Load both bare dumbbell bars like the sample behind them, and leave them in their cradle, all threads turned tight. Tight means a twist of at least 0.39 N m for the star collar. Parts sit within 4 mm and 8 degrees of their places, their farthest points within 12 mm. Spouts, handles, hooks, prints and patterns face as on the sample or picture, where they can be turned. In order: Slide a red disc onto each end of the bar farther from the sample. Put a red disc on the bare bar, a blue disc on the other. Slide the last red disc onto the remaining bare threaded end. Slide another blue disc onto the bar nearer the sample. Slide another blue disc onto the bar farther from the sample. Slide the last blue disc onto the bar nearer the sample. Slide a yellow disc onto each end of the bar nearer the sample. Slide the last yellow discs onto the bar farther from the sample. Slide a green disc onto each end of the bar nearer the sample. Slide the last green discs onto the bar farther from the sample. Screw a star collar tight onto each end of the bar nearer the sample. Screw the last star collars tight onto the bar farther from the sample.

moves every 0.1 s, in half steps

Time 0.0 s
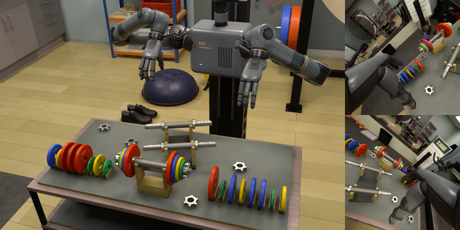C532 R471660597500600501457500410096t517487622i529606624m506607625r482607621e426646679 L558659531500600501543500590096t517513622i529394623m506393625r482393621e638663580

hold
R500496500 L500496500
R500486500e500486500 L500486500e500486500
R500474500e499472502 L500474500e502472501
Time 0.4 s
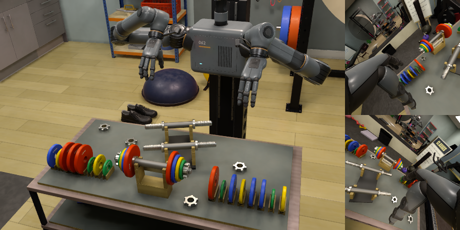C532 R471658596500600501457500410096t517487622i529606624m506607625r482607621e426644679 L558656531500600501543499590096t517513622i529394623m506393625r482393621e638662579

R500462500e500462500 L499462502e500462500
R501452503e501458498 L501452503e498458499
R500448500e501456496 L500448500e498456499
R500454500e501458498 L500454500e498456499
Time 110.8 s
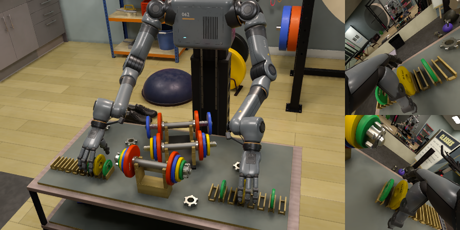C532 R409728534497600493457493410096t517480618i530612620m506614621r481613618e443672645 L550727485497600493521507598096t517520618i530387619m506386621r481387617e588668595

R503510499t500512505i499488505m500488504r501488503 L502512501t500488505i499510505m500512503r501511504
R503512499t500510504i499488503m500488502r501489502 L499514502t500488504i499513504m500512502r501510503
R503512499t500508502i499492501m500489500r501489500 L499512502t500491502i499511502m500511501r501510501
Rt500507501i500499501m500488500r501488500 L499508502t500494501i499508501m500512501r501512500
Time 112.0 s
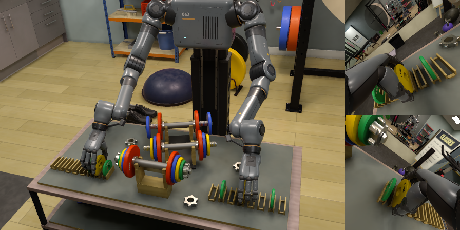C532 R409730534497600493457493410071t516503625i529601625m506581624r483591621e444672645 L551730485497600493521507598075t517499624i529399625m506415624r484411621e587668595

Rr500492501 Lm500508499
Lt503458493i498530501m500507499r500503500
Lt504461494i498530501m500503499
Rt504536495i498471502m500501500r500494500 Lt505464495i498528502m500501500
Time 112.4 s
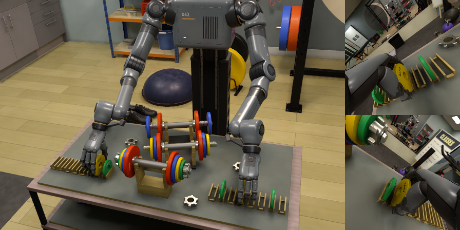C532 R409730534497600493457493410068t516505625i529602624m506576624r484590621e444672645 L550730486497600493521507598067t515495624i529398624m506425623r484413621e587668595

Rt504533496i498473502m500502500 Lt504470497i498525503m500498501
Rt504531497i498474503m500503500r500495500 Lt504476498i498522503m500496501
Rt503529497i498476502r500495500 Lt503481499i498519503m500496501
Rt503528498m500502500 Lt503484500i498518503m500496501
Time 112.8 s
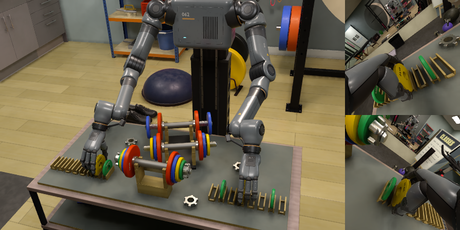C532 R409730534497600493457493410070t517504625i529602624m506579624r484589621e444673645 L550730485497600493521507598070t516496624i529398624m506422624r484413621e587668595

Ri498475502r500496500 L501498498t502485500i498516503
Rt503528498r500497500 Lt502485500m500498500
Rt503527498i498476503r500498500 Lt502483500i498517503
L500498500t502480500i498518503m500501500
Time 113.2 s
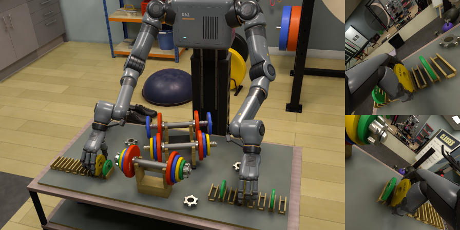C532 R409730534497600493457493410071t517504624i529601624m506580624r484587621e444672645 L551730485497600493521507598072t517497624i529399624m506419624r484413621e587668595

R500492500 L500490500t502479500i498519503
R500482500r499499500 L500480500t502477499
R500462500 L500458500i498519502
R503442503t503529498i498475502r499500500 L500440504t502476499
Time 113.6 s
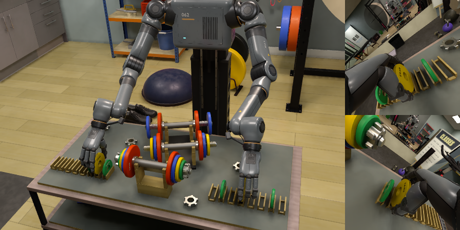C532 R409726534497600494457493410071t517504624i529601624m506580624r484587621e443673645 L550725485498600494521507598071t516498624i529399624m506420624r484413621e588668595

R508430512498498499500t503528498r500499500 L502426518500498500500
R517428523498496499500 L502430535503496499500t503478499i498518502
R536452546500490500500e484518554 L506456564504494500500e545522534
R556486568500486500500 L506484592507492498500t503480500i498517503
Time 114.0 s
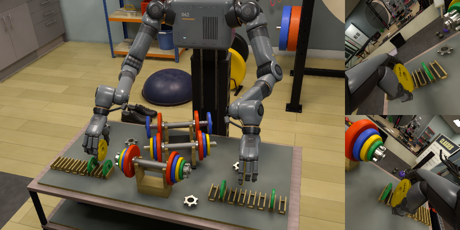C532 R415715541498600493462493408071t516504624i529601624m506580624r484586621e440675652 L551714495499600496517504598071t516497624i529399624m506420624r484413621e596671600

R563502582500484500500t504527498i498476502r500501500 L507498605509490499500t503482500i498516503m500499500
R565500582500482500500 L502496608509490499500t503484500
R563502582500482500500 L497498606509488499500
R564504580501482498500 L491500603509488499500t503482500i498517502
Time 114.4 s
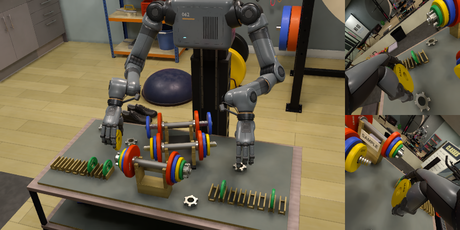C532 R429716558498600493474493404071t516504624i529601624m506580624r484587621e441681671 L551714518500600502509498600072t517498624i529399624m506419624r484413621e603679614

R564504580501482498500 L486502604511490500500t502480500i498518502
R564504580500482500500t504526498r500499500 L484502605511490498500
R562502575500482500500 L480500604510490497500i498517502e506518553
R557500564501484498500 L480500604509490499500t503481500i498516502e506516553
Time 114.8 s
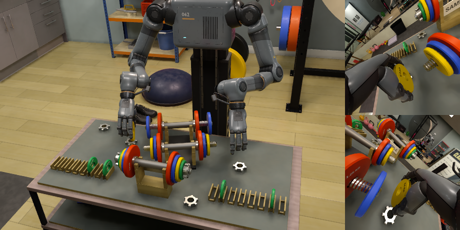C532 R442717574499600493487493401071t517503624i529601624m506580624r484586621e443683689 L548715541500600508501492600072t516498624i529400624m506419624r484413621e605684627

R546500543t504526499i498478503r500501500 L478502603511490500500e500516556
R533500521 L478504603511490500500e495516554
R517498506t504524499m500501500 L478502603510490497500e494514555
Rt503525499r500499500 L478502603510490497500e494510555
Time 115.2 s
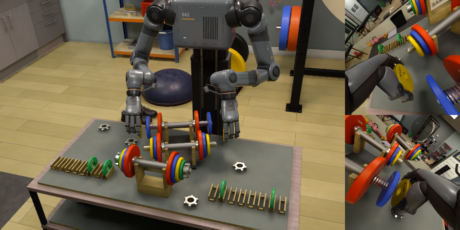C532 R448718579500600493489493401071t518503624i529601624m506581624r484587621e445684694 L544716563500599515493485599072t517498624i529399624m506419624r484413621e605687639

Rt503526498i498477502 L476502598509490499500t502482500e492508550
Rt503528498i498476502 L478502588509490499500e490508543
Rm500499500r500501500 L477500562506494500500
L479500533504498500500
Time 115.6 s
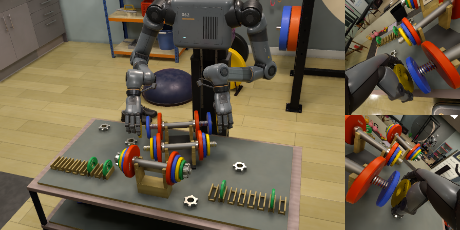C532 R448718579500600493490493401071t517503624i529601624m506581624r484587621e445684694 L539716579500598520487480597072t517498624i529400624m506419624r484413621e604688649

L485498511t502483500i498515502
Ri498477502r500499500
hold
Rt503526498m500501500
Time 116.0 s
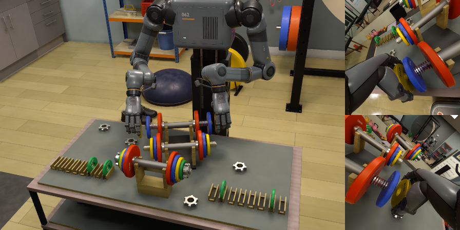C532 R448718579500600493490493401071t517503624i529601624m506580624r484586621e445684694 L537716580500598521487479597072t517498624i529399624m506419624r484413621e602689649

hold
Rt503526499i498478502r500501500
R506496502 L495498502
R513496505t503524499i498479502 L489500502500498500500
R519494505m500501500 L482498502
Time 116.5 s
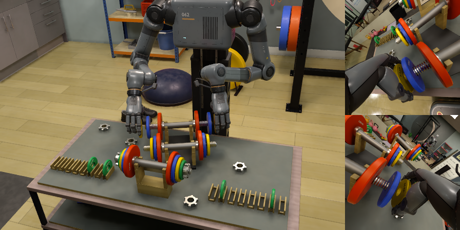C532 R449718579500600493490493401072t517503624i529600624m506581624r484587621e446684695 L536717580500598521486479597072t517498624i529399624m506419624r484413621e601689648

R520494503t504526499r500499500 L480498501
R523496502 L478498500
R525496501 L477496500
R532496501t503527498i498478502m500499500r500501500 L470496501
